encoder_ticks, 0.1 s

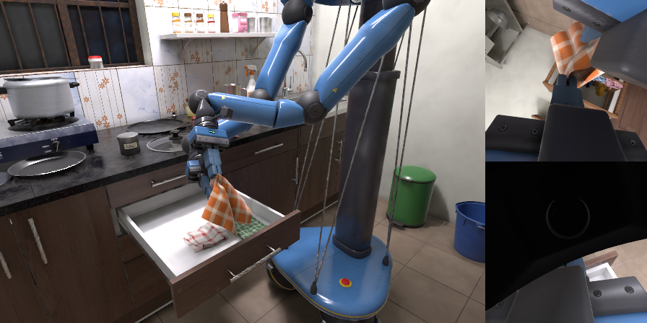R joints -11 28 52 71 -68 -100, 607 87 812, 14 92 -37, 99 -10 12, 7. L joints -28 34 68 -49 -107 -66, 609 114 888, 20 71 -67, -95 -2 -30, 3. Torso joints 628. Base. Camera 873 728 1182, -46 -81 -37, -86 50 -4
1922,2362,2641,2853,1272,906,7,1726,2432,2819,1488,828,1298,3,628,0,0,2048

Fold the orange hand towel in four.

1920,2368,2599,2905,1268,878,5,1718,2440,2790,1461,808,1296,4,628,0,0,2048
